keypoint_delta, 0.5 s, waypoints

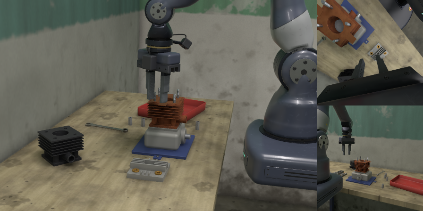R 4 288 1096, -1 100 0, 74 0 -67, 36. Base. Camera 1238, 1 27 96, 100 -3 0

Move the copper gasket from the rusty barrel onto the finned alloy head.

R513504562489499483511500519 B500500500
